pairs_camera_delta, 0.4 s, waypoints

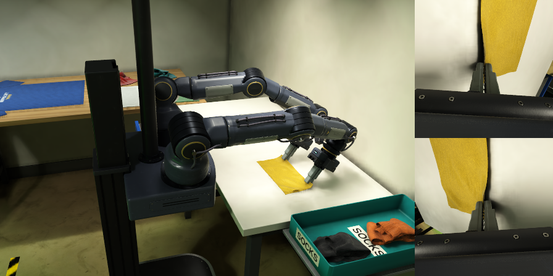R 385 161 1372, -52 83 21, 80 38 47, 2. L 330 83 1526, -52 82 21, -79 -38 -48, 2. Base. Camera 1568, 1 -90 -44

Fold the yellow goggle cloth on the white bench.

R: position x=+4 y=-2 z=+0 rotation rx=+0.0 ry=+0.0 rz=+0.0 grip=+14 | L: position x=+3 y=-1 z=+0 rotation rx=+0.1 ry=+0.1 rz=-0.1 grip=+14 | base forward=+0 left=+0 turn_left=+0.0
